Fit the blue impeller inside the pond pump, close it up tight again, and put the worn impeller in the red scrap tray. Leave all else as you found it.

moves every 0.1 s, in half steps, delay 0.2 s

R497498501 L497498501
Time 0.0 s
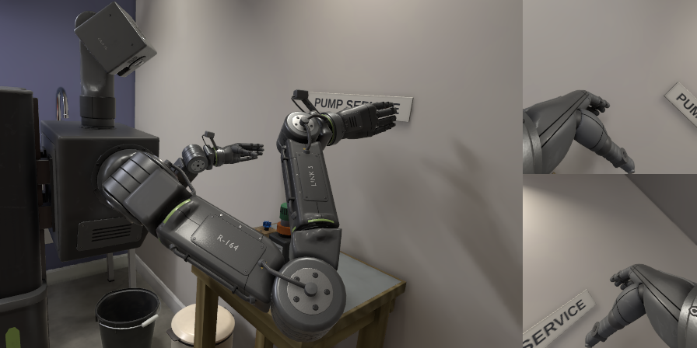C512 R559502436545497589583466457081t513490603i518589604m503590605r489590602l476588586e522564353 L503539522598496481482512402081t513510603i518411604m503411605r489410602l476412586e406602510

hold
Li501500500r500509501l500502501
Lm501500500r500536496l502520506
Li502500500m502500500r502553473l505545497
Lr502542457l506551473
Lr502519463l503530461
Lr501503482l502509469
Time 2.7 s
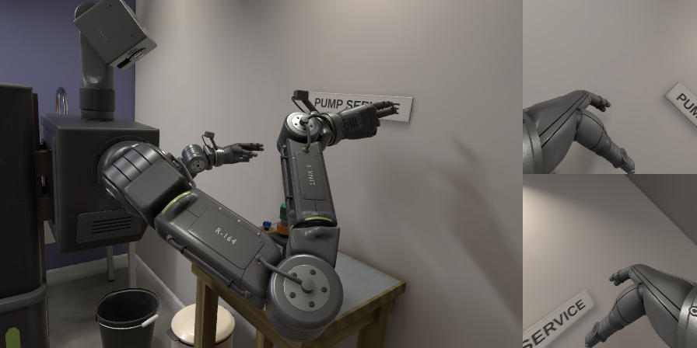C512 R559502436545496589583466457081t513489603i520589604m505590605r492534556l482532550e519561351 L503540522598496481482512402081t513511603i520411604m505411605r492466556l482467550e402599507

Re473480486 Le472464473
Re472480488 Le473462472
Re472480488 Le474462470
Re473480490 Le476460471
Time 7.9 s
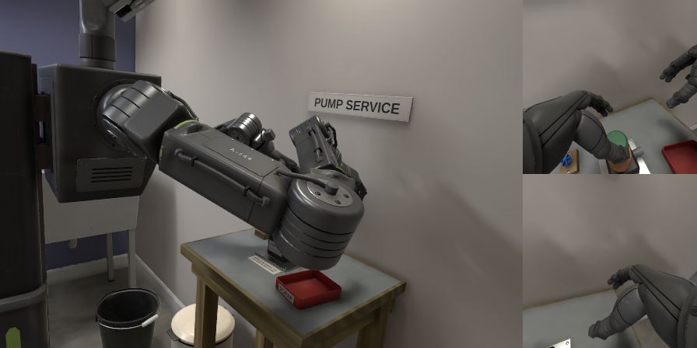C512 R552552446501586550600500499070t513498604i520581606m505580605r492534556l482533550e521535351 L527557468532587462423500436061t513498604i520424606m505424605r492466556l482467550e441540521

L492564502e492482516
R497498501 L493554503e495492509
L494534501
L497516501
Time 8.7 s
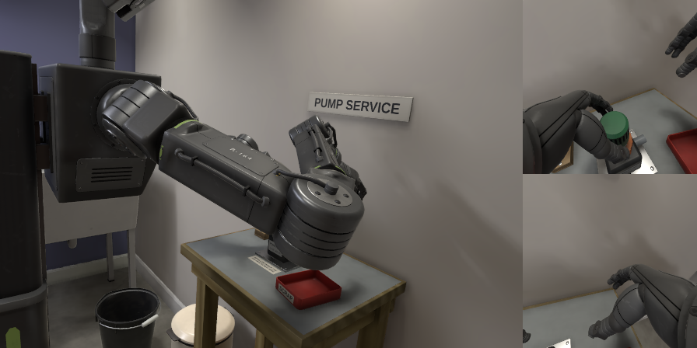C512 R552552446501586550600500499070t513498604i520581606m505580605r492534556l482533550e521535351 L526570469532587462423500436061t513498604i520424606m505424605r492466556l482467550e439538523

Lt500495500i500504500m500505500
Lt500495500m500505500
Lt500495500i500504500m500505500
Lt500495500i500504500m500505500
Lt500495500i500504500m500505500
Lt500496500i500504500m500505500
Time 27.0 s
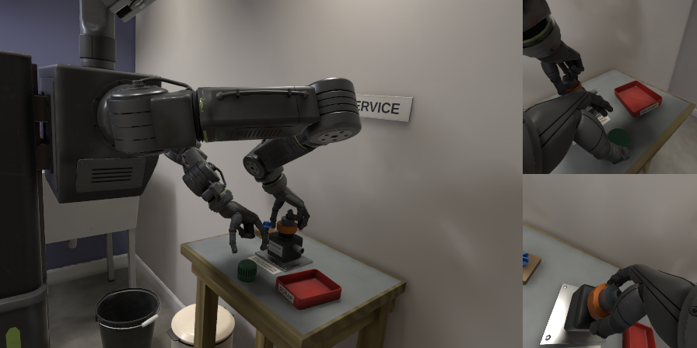C512 R526581468498600500600502504063t513502604i520577605m506577605r492534555l483533550e529498406 L502585439521587455409500458062t513498604i520424606m505423605r492466556l482467550e442542519

R498492499499554497500e466470556
hold
hold
hold
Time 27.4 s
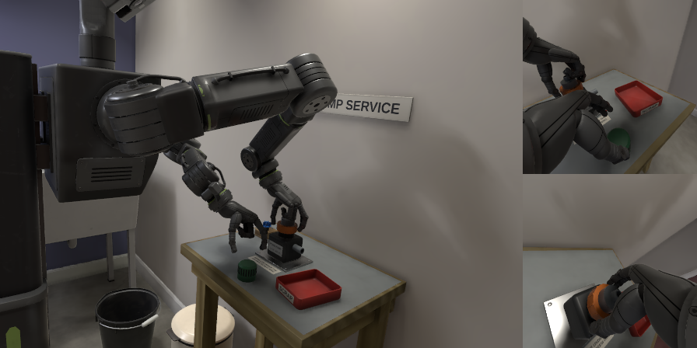C512 R526580468500600500593500463063t513502604i520577605m506577605r492534555l483533550e522491419 L502585439521587455409500458062t513498604i520424606m505423605r492466556l482467550e442542519

R498500499t500502500
R498500499498496499500t500506500i500495500m500495500
R498500499498492499500e494490506
R498498499500488500500t500506500i500495500m500495500e490484508
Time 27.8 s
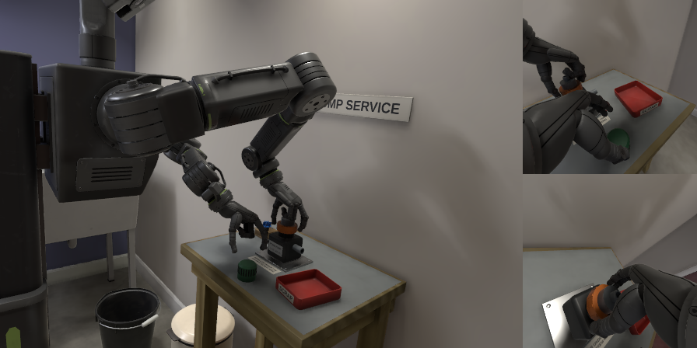C512 R526580468500600500593500462059t513504604i520576605m506576605r492534555l483533550e521490419 L502585439521587455409500458062t513498604i520424606m505423605r492466556l482467550e442542519

R498498499500488500500t500505500i500495500m500495500
R498498499500486500500t499500500i500495500m500495500e493486503
R498498499500478500500t499501500i500499500m500499500
R498498499500442500500t500519498i499493499m500493498r500500499l500500499
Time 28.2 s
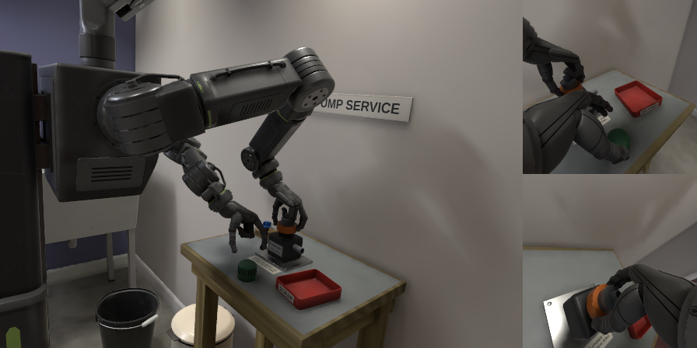C512 R526580468500600500595500469050t514507604i520570605m506570606r492534555l483533550e520488420 L502585439521587455409500458062t513498604i520424606m505423605r492466556l482467550e442542519

R497498498500402500500t502536491i499484498m499485496r500500497l500500498e524488437
R497498498500374500500t503546483i498478495m499479493e549514394
R497498498501360503500l501500498e563550355
R497498498502356501500t503545483i498476495m500476493r500500498l501500498e561576336
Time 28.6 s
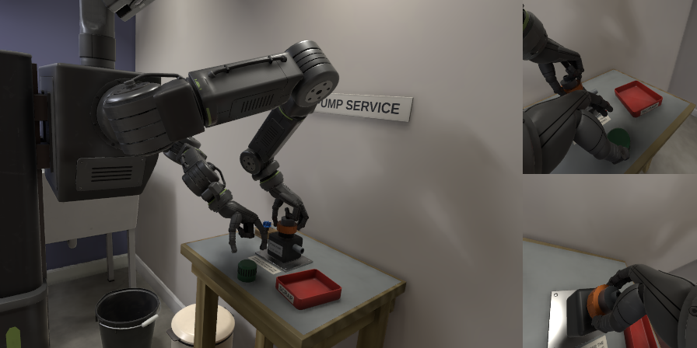C512 R526580468500600499599500513046t514510604i520569605m505569605r492534553l482533548e523486412 L502585439521587455409500458062t513498604i520424606m505423605r492466556l482467550e442542519

R499498497502354501500i499475495r500500498e544584340
R499498497503356499500r500500498l500500498e526574359
R498498496503360499500e511544399
R498496496503376499500t503545482r500500498l500500498
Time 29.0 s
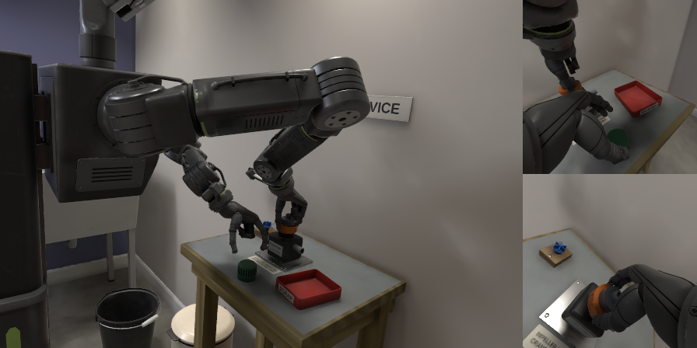C512 R526580468499600498559503581046t514511605i520569605m505569605r492534551l483533546e532498387 L502585439521587455409500458062t513498604i520424606m505423605r492466556l482467550e442542519

R499496497504396500500e495474492
R500496500504414500500
R502496501503418499500m500475492r500501498l500501499
R502496501503406499500
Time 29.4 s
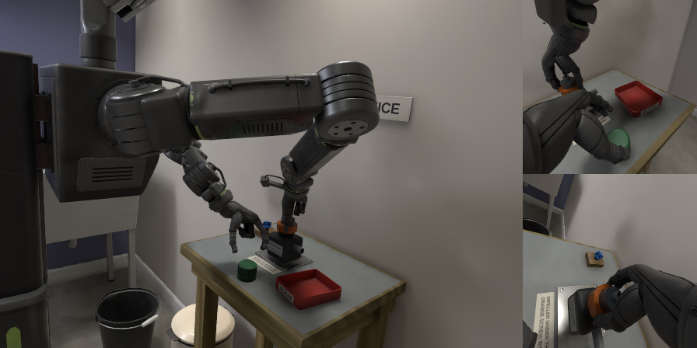C512 R526580468500600498498502600046t513511604i520569605m505570605r492533549l482533544e531497381 L502586439521587455409500458062t513498604i520424606m505423605r492466556l482467550e442542519

R500494500502392501500
R498494499500376504500e508580537
R498492499500364504500
R497492501501358506500
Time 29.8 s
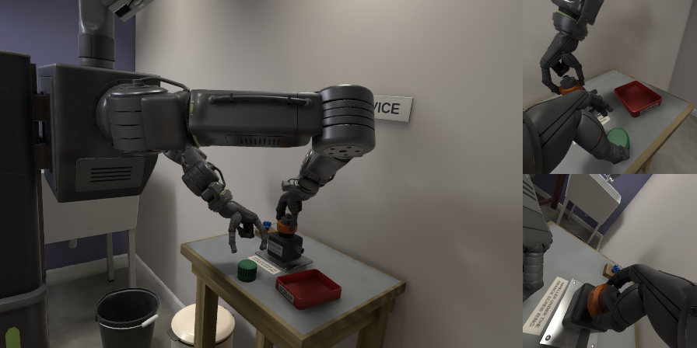C512 R527580468502600498445503584046t514511605i521569605m506570605r492534548l482534543e533509382 L502585439521587455409500458062t513498604i520424606m505423605r492466556l482467550e442542519

R496492500501358506500e488522615
R496490500502392504500e488498600
R496490500501436503500
hold
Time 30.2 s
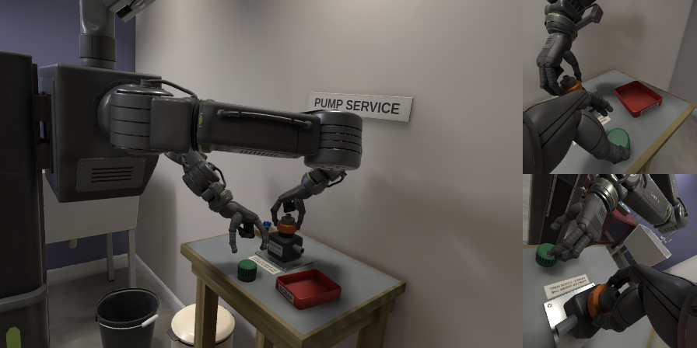C512 R527579468501600500403501522046t514511605i521569605m505570605r492534548l482534543e532514397 L502586439521587455409500458062t513498604i520424606m505423605r492466556l482467550e442542519

hold
hold
hold
R496492500500502500500t501529493i498485498m500485497r500501500
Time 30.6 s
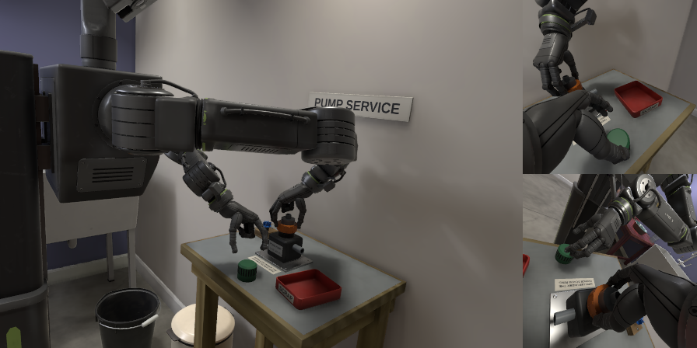C512 R527579468500600500401500511046t513511605i521569605m505570605r492534548l482534543e531513401 L502585439521587455409500458062t513498604i520424606m505423605r492466556l482467550e442542518

R496494500500506500500t500505500i500497500m500497500r500501500
R496494500500510500500t500499500i500501500m500501500r500499500
R498496499500512500500t500499500i500501500m500501500r500499500
R498498499500512500500t501500500i500502500m500502500
R498502499500520500500t501499500i500503500m500502500
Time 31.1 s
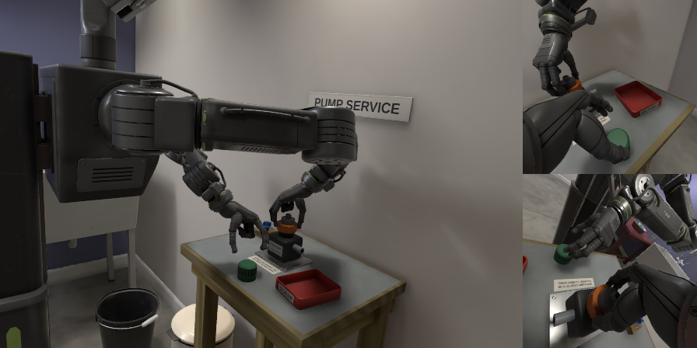C512 R526579468500600500401500514050t513508605i521570605m506571606r492534548l482534543e531513400 L502585439521587455409500458062t513498604i520424606m505423605r492466556l482467550e442542519

R498504499499554497500t500493499i500507500m500507500r500500502l500500501
R498502499499594497500t500491499i499509500m500509500r500500503e510484426
R498500499501626498500t499495500i499505500m500505500r500499503l500499504
R497500498503638499500t499499500i499500499m500500499r500500505l500499503e502450412
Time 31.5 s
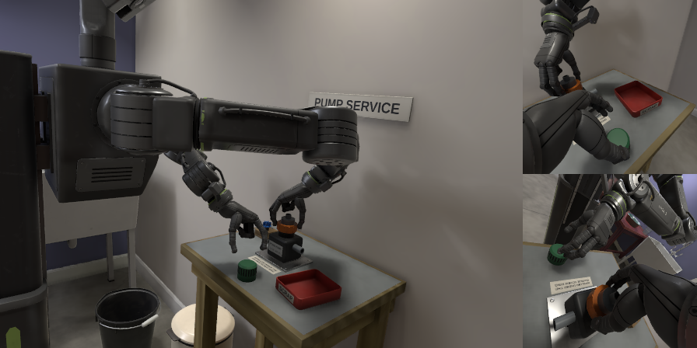C512 R527579468501600499406501533060t513504604i521576606m506576606r492534549l482534544e532512394 L502585439521587455409500458062t513498604i520424606m505423605r492466556l482467550e442542519

R496500500503632502500i500497500m500497500
R494498501503620502500t500502500l500500501e488402488
R494498501504606500500r500500502l501500503e476370535
R496496500504584500500m500499500e472382553
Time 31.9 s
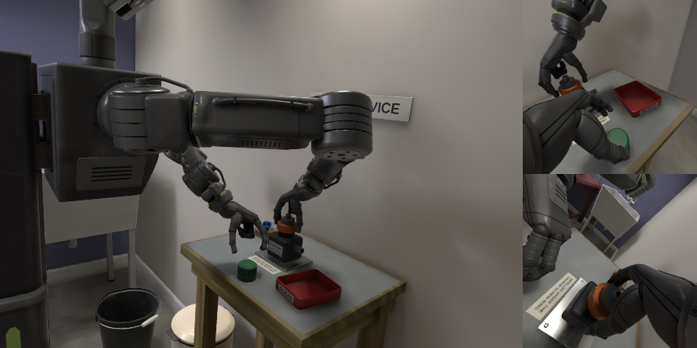C512 R527580468501600498453502588064t513501604i520577605m506578605r492534554l482533547e532502383 L502586439521587455409500458062t513498604i520424606m505423605r492466556l482467550e442542519

R492494498503564502500e482434529
R490494496502552504500
R494498499501550503500
R500498500503550499500e517570457
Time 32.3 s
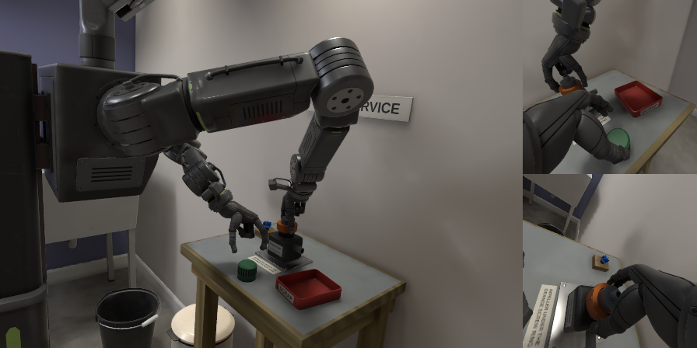C512 R526580468501600499498501600062t513502604i520576606m506577606r492534556l483533550e529489387 L502585439521587455409500458062t513498604i520424606m505423605r492466556l482467550e442542519

R502498501501556498500
R502498501501582498500
R502496501501612498500
R499496502502634497500e505542561
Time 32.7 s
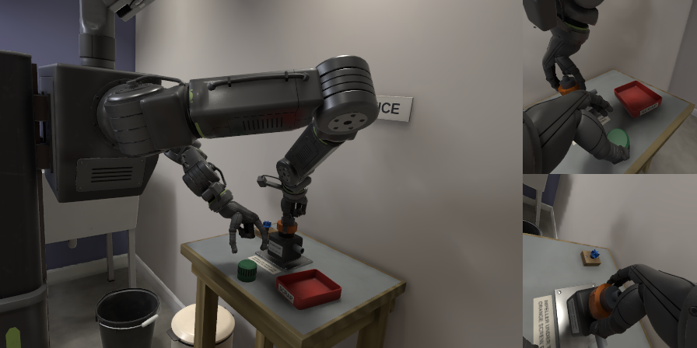C512 R526580468500600499527501596062t513502604i520576606m506577606r492534556l483533550e532499382 L502585439521587455409500458062t513498604i520424606m505423605r492466556l482467550e442542519

R499496502502644497500e498516595
R496498502502646497500e484476629
R496498502499646497500e464444654
R497496501498646496500e442418664
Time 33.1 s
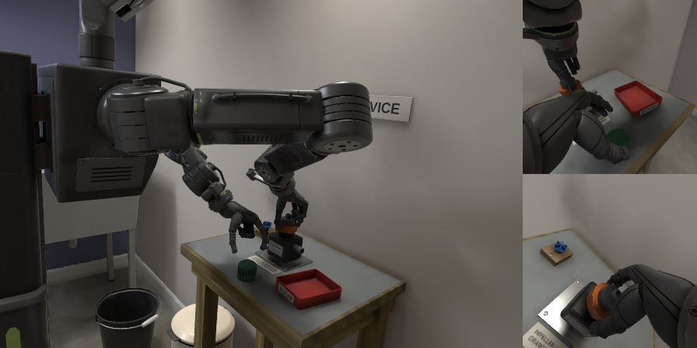C512 R527580468499600499585501553062t513502604i520576606m506577606r492534556l483533550e532503394 L502585439521587455409500458062t513498604i520424606m505423605r492466556l482467550e442542519

R497494501498636496500e430418649
R498494499499596494500
hold
R499496497498520499500
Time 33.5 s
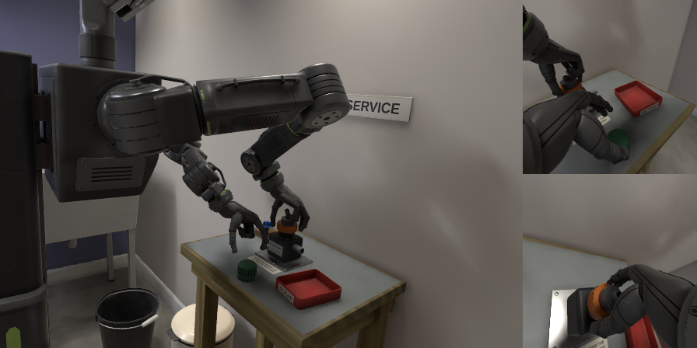C512 R526580468499600500597501477062t513502604i520576606m506577606r492534556l483533550e523492417 L502586439521587455409500458062t513498604i520424606m505423605r492466556l482467550e442542519

hold
hold
Rt500502501i500501500e496496507
R497498501500496500500t500506501i500496500m500495500
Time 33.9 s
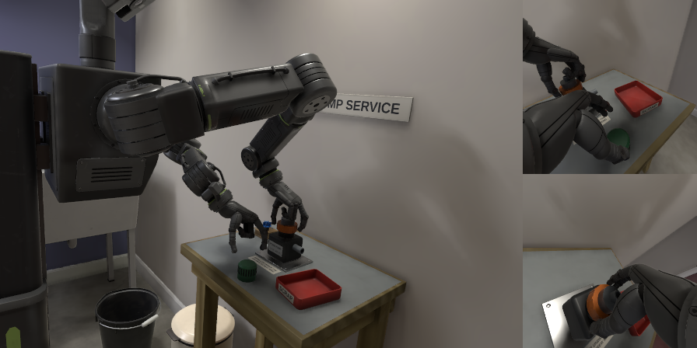C512 R527580468500600500593500463062t513502604i520576606m506577606r492534556l483533550e522491419 L502585439521587455409500458062t513498604i520424606m505423605r492466556l482467550e442542519

R497498501500492500500t500505500e490484508
R497500498500490500500t500503500m500495500e490484508
R497500498500488500500t500502500i500496500m500495500e489480507
R498498499500486500500t500498500i500496500m500495500
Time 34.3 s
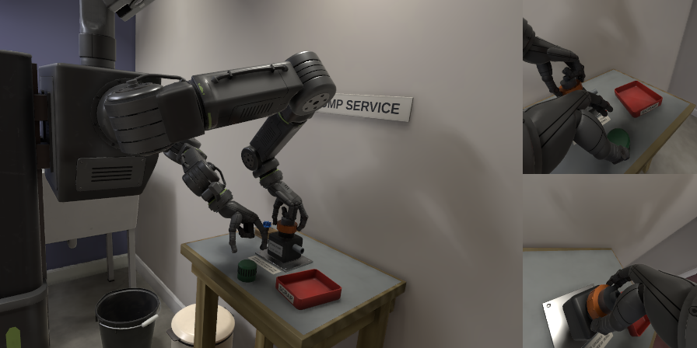C512 R526580468500600500594500465054t513506605i520573606m506572606r492534556l483533550e521489420 L502585439521587455409500458062t513498604i520424606m505423605r492466556l482467550e442542519

R498498499500478500500i500496500m500500499
R498498499500444500500t500506500m500496499
R498498499500404500500t501525496i499489499m500488497r499500498l500500498e526490438
R496498500500374500500t503541488i498481496m499480494e550514392
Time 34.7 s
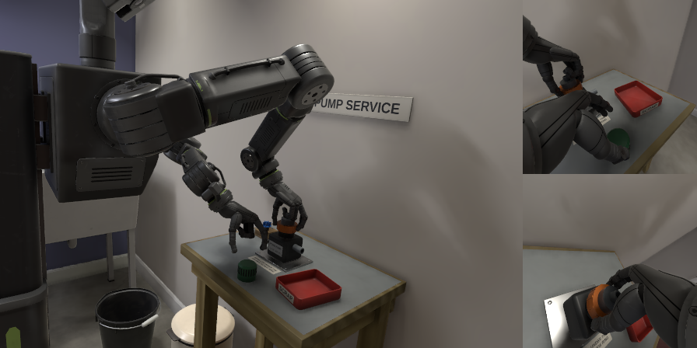C512 R527580468500600500597500475052t513506605i520570606m505570605r492534556l483533550e520486419 L502585439521587455409500458062t513498604i520424606m505423605r492466556l482467550e442542519

R497498498500360500500t503544485i498479496m499478493r500500497l500500498e563548355
R497498498502356501500t503545483i498475494m500474491l500500498e561576336
R498498496502356501500r500500498e545584338
R498498496502356501500r500500498l501500498e527576357
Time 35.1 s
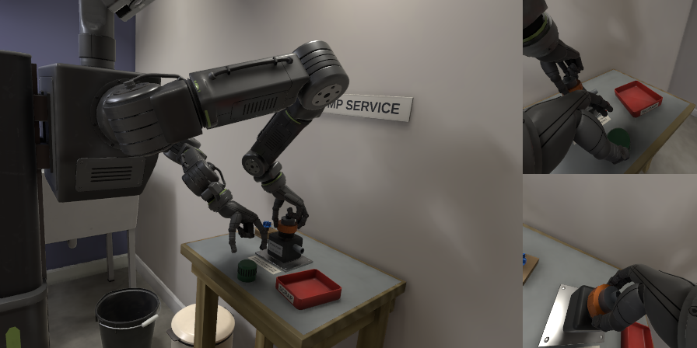C512 R526580468499600499591501542046t514510605i520569605m504569605r492534553l482533548e529491399 L502585439521587455409500458062t513498604i520424606m505423605r492466556l482467550e442542519

R498498496503358499500r500500498e511542399
R497496498504376500500
R498496499504398500500r500500498l500500498e495470497
R500496500504418500500
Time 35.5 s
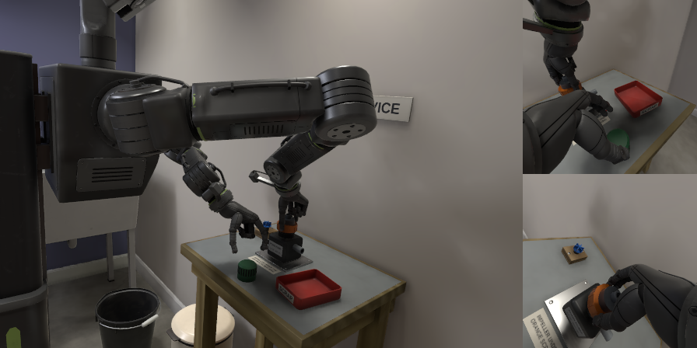C512 R526580468500600497532503595046t513511605i521569605m506570605r492533551l483533546e532499381 L502585439521587455409500458062t513498604i520424606m505423605r492466556l482467550e442542519

R502496501503422499500
R502494501503412499500
R500494500502396501500t506544483m498473491r500501499l500501499
R498494499501378506500
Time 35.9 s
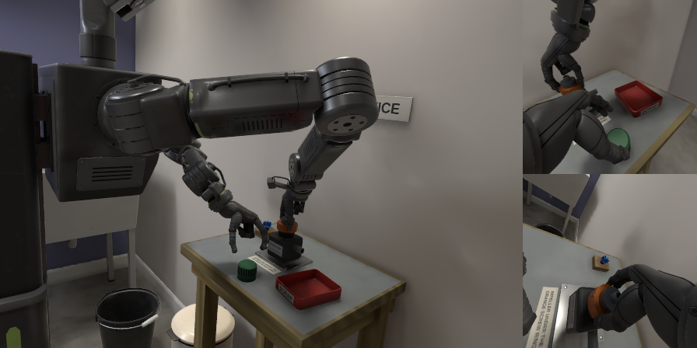C512 R526579468501600498482502598046t512510605i521568605m507569605r492533549l482533544e532500381 L502585439521587455409500458062t513498604i520424606m505423605r492466556l482467550e442542518

R498494499501366506500e502568562
R498494499501358506500
R496494500501358506500t503543483r499501499l500501500e489520618
R496492500501388506500
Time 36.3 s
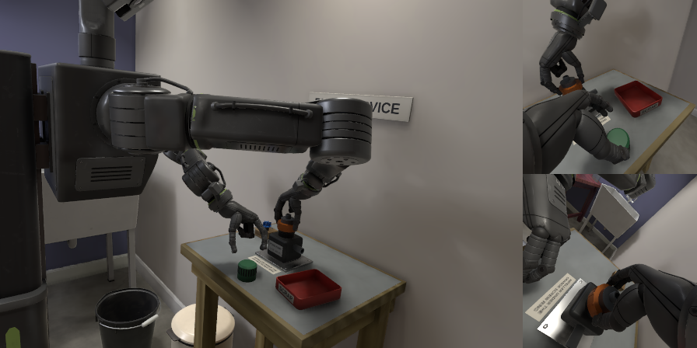C512 R527579468502600499424503565046t514511605i521569605m505569605r492534548l482534543e533512388 L502585439521587455409500458062t513498604i520424606m505423605r492466556l482467550e442542519

R496494500500432504500
hold
Ri498476495m500475492r500501499e497494517
Rt501537489i498481496m500479494l500500499
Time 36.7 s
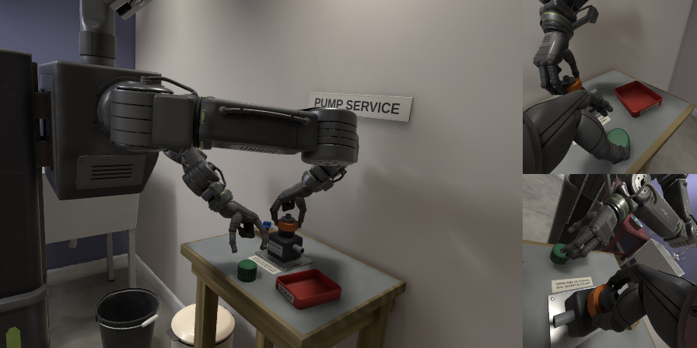C512 R527578468500600500401500513046t514510605i520568605m505568605r491535547l482535543e531513400 L502585439521587455409500458062t513498604i520424606m505423605r492466556l482467550e442541518

Rt500533491i498483497m500481495r500501499
Rm499481495
hold
R497492501 Lt500495500i500503500m500504500
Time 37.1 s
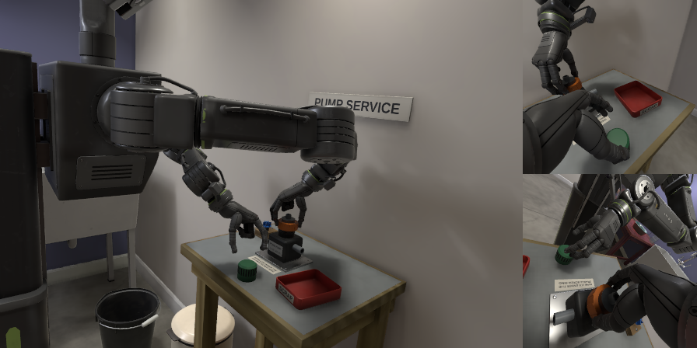C512 R527578468500600500401500511046t513509604i521568605m506568605r491536547l482535542e531512401 L502585439521587455409500458062t513498604i520424606m505423605r492466556l482467550e442541518

R498476499e500482504 Li500504500m500505500e502500501
R498456499e499464502 Li500504500
R504436498500504500500e499454497 Lt500492500m500503500r500500499
R512428496500512500500 Lt500499500m500501500r499500500
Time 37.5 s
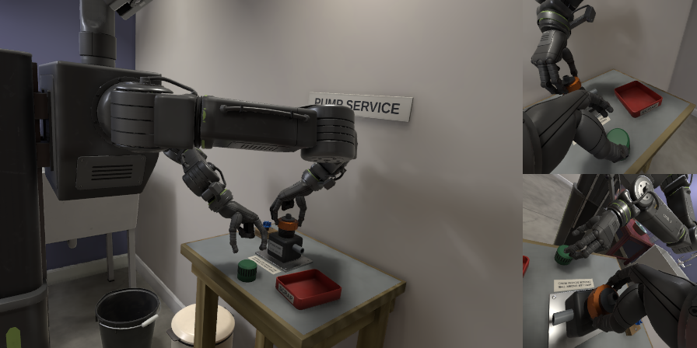C512 R527577468500600500401500511046t512509604i521568605m505569605r491536547l482535542e531510401 L502586439521587455409500458054t513494604i520427606m505427605r492466556l482467550e442542518

R529438492500524500500 Lt500501500r499500500
R544458489500536500500t503534491 Lr500500501
R556476485501544498500 Lr501500500
R561486485501546498500
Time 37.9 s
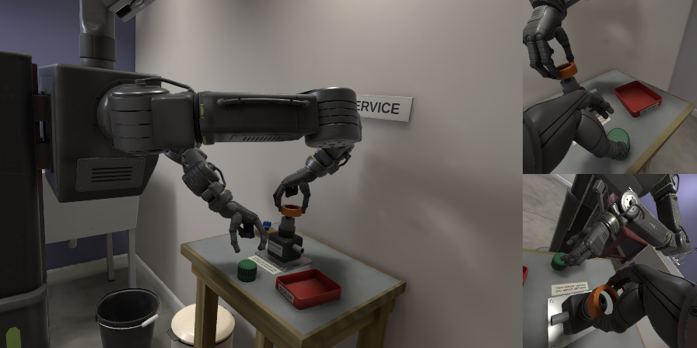C512 R530566467500600500402500519046t512509604i521568605m505569605r491536546l482535542e532504397 L502585439521587455409500458051t513492604i520428606m505429605r491466556l482467550e442542519

R561494485501548498500
R558498486501548498500 L499494502
R552506487501548498500 L504482509500498500500
R550512488501548498500 L512464519500494500500
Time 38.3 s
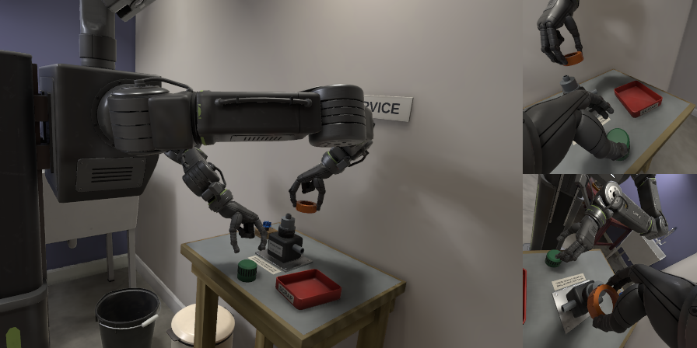C512 R540564465500600500410500544046t513509604i521568605m505568605r491536546l482535542e532504391 L502585439521587455409500458051t512492604i520428606m505429605r492466556l482467550e442542519

R544520489501548498500 L521440531500488500500
R539528491501548498500 L531424545500484500500e505452519
R534534490502548497500 L545420560500480500500e504440524
R531540491502548497500t503535491m500480494 L557426575500480500500e503426525
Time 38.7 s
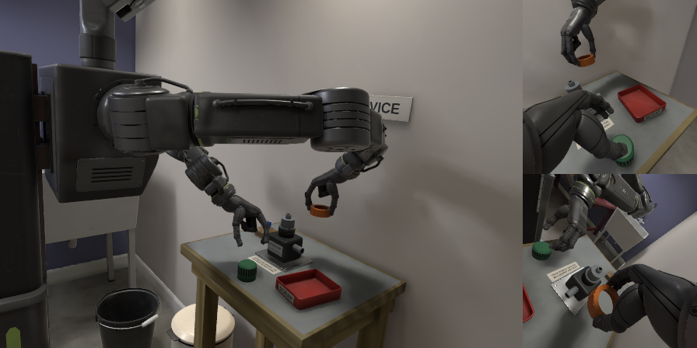C512 R548567463501600500426501567046t513509604i521568605m505568605r491536546l482535542e533506386 L505579442523587455411500454051t512492604i520428606m505429605r492466556l482467550e443537521

R528546493502548497500t504537489i497481496m500479493 L568444588500478500500e498428527
R524550496501548498500t503535491i498483497m499480494 L574462594500478500500e496440521
R522556495501548498500t503539488i498480496m499478493 L573480596501478498500
R519558495503548499500t504543485i498478495m499476492 L565500585501482498500
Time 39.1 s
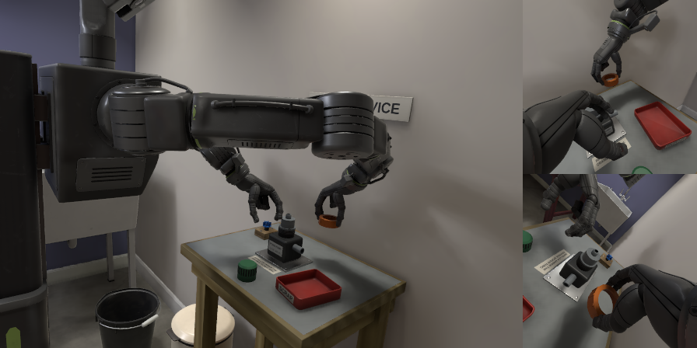C512 R554574462502600501447501585046t513509604i520568605m506568605r491536546l482535542e533508381 L515568455527587458417499444051t513492604i520428606m505429605r492466556l482467550e443526525

R518560494503548499500t504546483i497476494m500475491e498512492 L543528559501488498500
R518560494502548497500e501510498 L522548532
R516560493501546498500e499514502 L506556513e493546493
R515560495501540498500 L500550504e495540492
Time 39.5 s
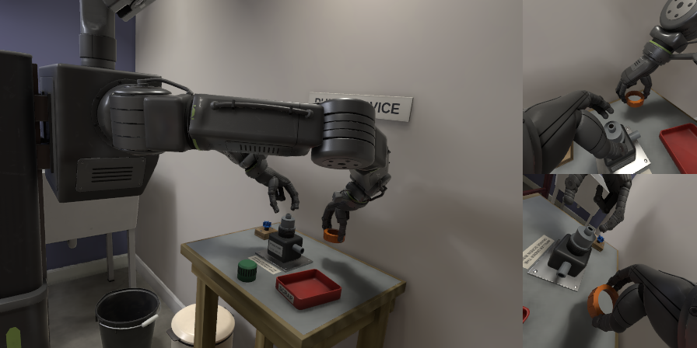C512 R558584461503600501472500596046t514509604i520567605m505568605r491536546l482535542e533510379 L525569467531587461423500437051t513492604i520428606m505429605r492466556l482467550e442526526

R509560496501530498500 L497532501e496528495
R506558499501520498500
R503550499t503545484i498477495
R498540499t502538489i499482497m499480494
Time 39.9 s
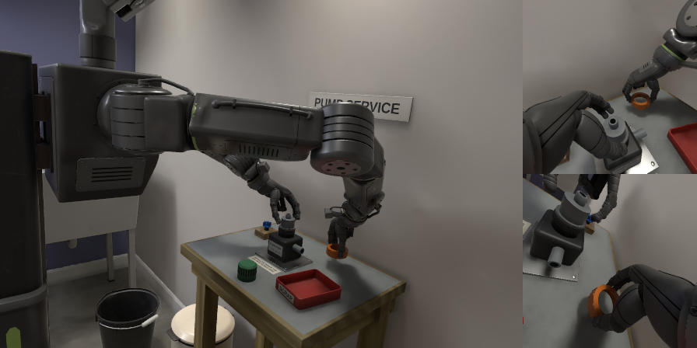C512 R561594460503600500493500600046t514509605i519567605m506568605r491536546l482535542e533514380 L526577469532587462423500436051t513492604i520428606m505429605r492466556l482467550e441531525

R497524501t501534491i499484497m499482495
hold
hold
hold
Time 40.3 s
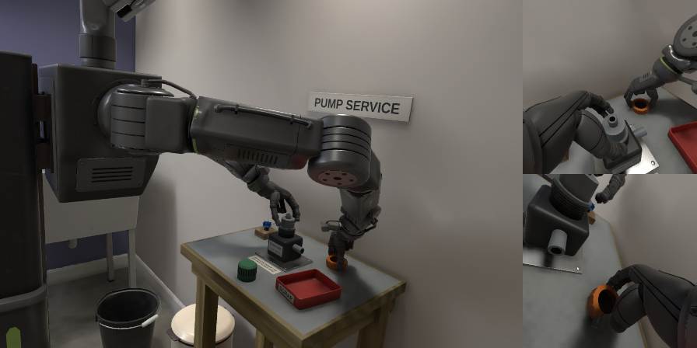C512 R561600460504600501496499600046t513509604i520567605m505568605r491536546l482535542e533517381 L526577468532587462423500436051t513492604i520428606m505429605r492466556l482467550e441531525

hold
Rt501523496i499489499m500487497 L497498501500498500500t500496500i500503500m500504500
Rt500505500i500497500m500497500 Lt500495500i500504500m500505500
Rt500499500i500501500m500501500 Lt500495500i500504500m500505500
Rt500499500i500502500m500501500 Lt500495500i500504500m500505500
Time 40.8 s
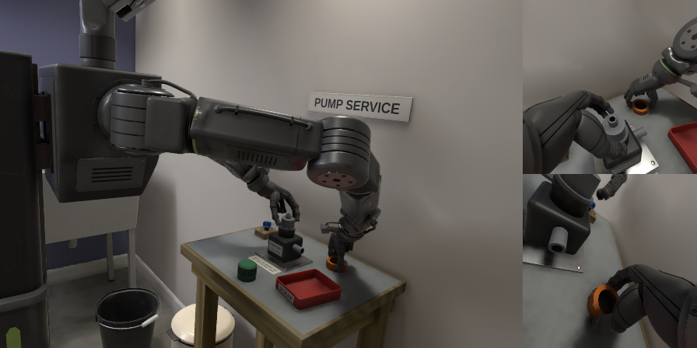C512 R561601460504600501496499600048t513508604i520568605m505568605r491536546l482535542e533517382 L526577468532587462423500436046t513490604i520431606m505432605r492466556l482467550e441531525

Rt500499500i500502500m500502500 Lt500496500i500505500m500505500
Rt500499500i500502500m500502500 Lt500496500i500505500m500505500
Rt500494499i500506500m500507500r500500501l500500501 Lt500496500i500506500m500505500
R497496501t500493500i500509500m500509500r500498505l500499502 L497496501t500496500i500506500m500501500
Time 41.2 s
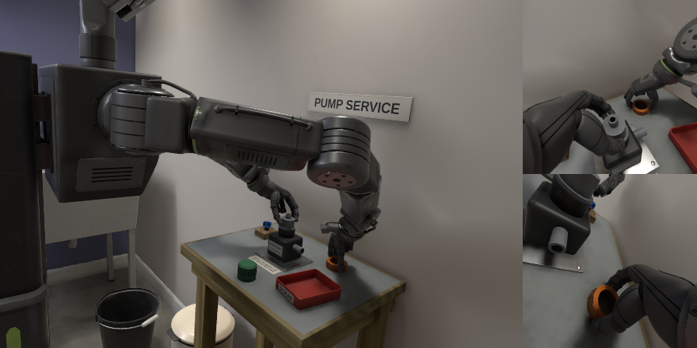C512 R561601460504600501496499600053t513505604i520570605m505571605r491536546l482535542e533517382 L526577468532587462424500436035t513485604i520436606m505438606r492466556l482467550e441531524

R497482501t500495500i500506500m500506500r500499504l501498505 L497482501t500501500i500501500m500501500
R496462500500502500500t500499500m500501500r500498504l501499503 L496466500t501492499i500504499m500505499r499500499l500500499
R488440500502508504500t500501500r500499504 L495448504t502484496i499507498m500509497r500500497l500500498
R479426504504518509500t500502500r500500504l501499502e499456476 L493442512t502478494i499510497m500510496
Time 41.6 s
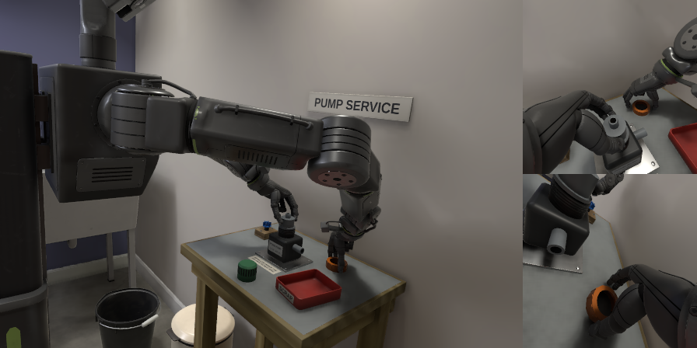C512 R561599460504600501497499600066t513499604i521578606m505578606r491534551l482533546e533516381 L526575469532587462423500436033t513484605i520439606m505439606r492466555l482467550e441530525

R471426506505526515500t500501500e496454472 L486456545r500500497l501500498
R464434506507534519500r500500502l500499502e497460475 L477478580t501479495i499511498m500511497l501500498e446478546
R457444509508536521500e496462476 L469502608r500500498e426484556
R454450510510538522500l500500501e494458482 L464516623r500500498l500500498
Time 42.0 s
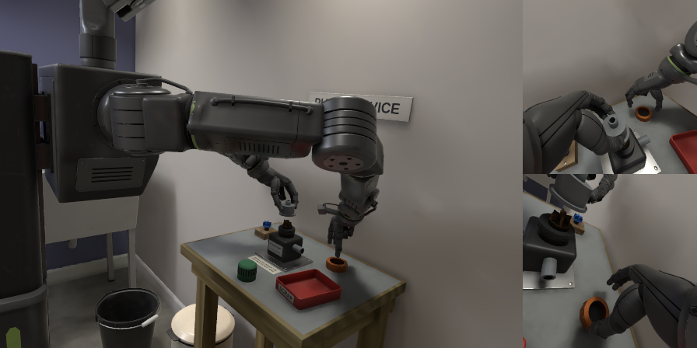C512 R557587461497600503509497600064t513501604i521578606m505577606r492534555l482532548e532508377 L524568474532587462424500436030t513482604i520440605m505440605r492466552l483467547e438526529

R452456510510540522500l500500501e495458490 L462530627
R449460511510540522500i499500500e493452496 L462538627t502479494r500500498l500500498
R445466509510540522500e493452500 L466546617
R440470510510540522500e494470494 L469550605
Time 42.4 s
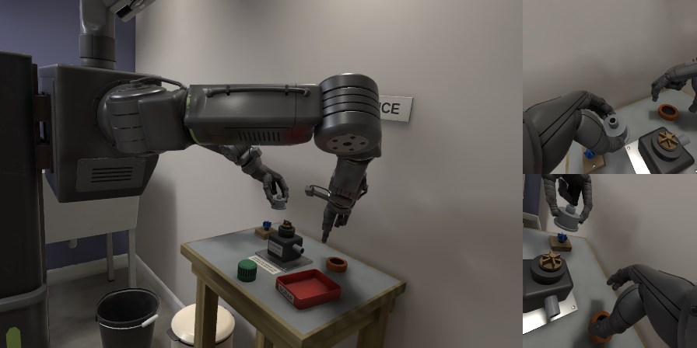C512 R550580463487599511532494595064t513501604i520578606m505577606r492534556l482532549e531500374 L519572495532587462423500436030t513483604i520440605m505441606r492467550l482467545e423525538

R437472511509540524500 L475546583r500499499l500499499
R437474511509540524500 L482538560
R438476509510540522500 L489522533
R441478508511540521500 Lr499499499l500499499
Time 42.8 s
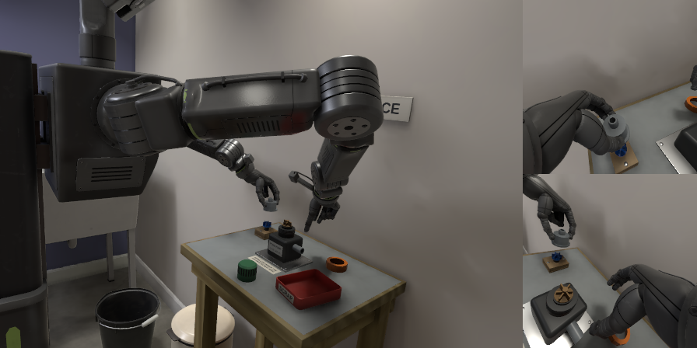C512 R540575465478596519553495585064t513501604i520578605m505577606r492534556l482532550e530498371 L515580510532587462423500436030t513482604i520440606m505440606r492466548l482466544e414526541

R444478508511538521500 L497502505
R450480509510534518500
R458484507509528515500
R468488506507520511500 Li498511497r500499499
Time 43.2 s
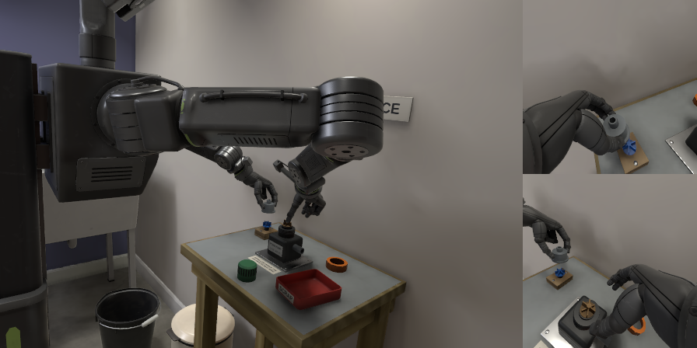C512 R531572467472591530570498571064t513501604i520578605m505577606r492534556l482532550e530505366 L514581512532587462424500436030t513482604i520440606m505440606r491465548l482465543e413527541

R479492504505512508500
hold
R496498500
hold
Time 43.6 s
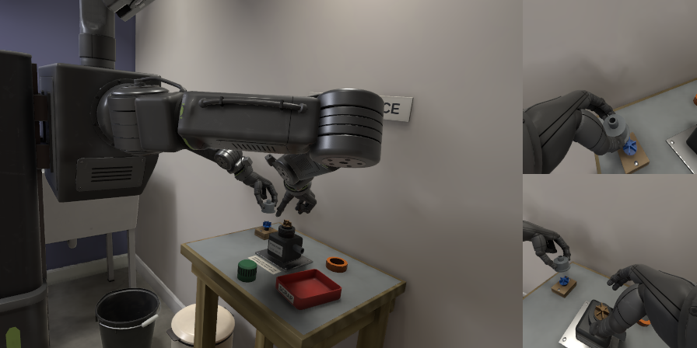C512 R527570468471589535576500565064t513501604i520578605m505577606r492534556l482532550e530507366 L514581512532587462424500436030t513483604i520440605m505441606r491464547l482465543e413527541

hold
R498514499t500507500i500495500m500495500
R497528498t500511500i500490500m500489500
R497540498t500504501i500499500m500499500
R497540498t500511500i500496500m500496499r500500498l500501499
